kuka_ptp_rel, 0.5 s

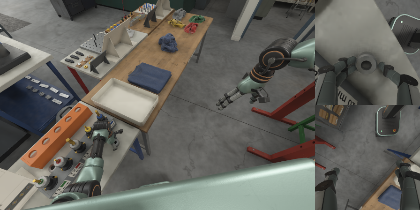R joints -17 116 122 -77 61 123, 394 -397 419, 0 0 -100, 0 100 0, 126, tips 0 -75 146, 12 74 147, -12 74 147. L joints 10 -2 67 -2 -76 15, 454 220 23, 0 0 -100, -97 -25 0, 51, tips 0 35 146, 12 -34 147, -12 -34 147. Torso joints 924. Base. Camera 125 -13 875, 56 -9 -82, -16 -99 0

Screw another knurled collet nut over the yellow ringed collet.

R: PTP_REL {A1 -0.04, A2 0.08, A3 -0.02, A4 0.06, A5 -0.06, A6 -0.02}
L: PTP_REL {A1 0.23, A2 -0.07, A3 -0.73, A4 -0.08, A5 0.50, A6 0.06}
L: GRIP(26.0)
L: SET_thumb({thumb_x 0.0, thumb_y -34.1, thumb_z -14.6})
L: SET_index({index_x 0.0, index_y 25.3, index_z -8.2})
L: SET_middle({middle_x 0.0, middle_y 26.0, middle_z -8.1})
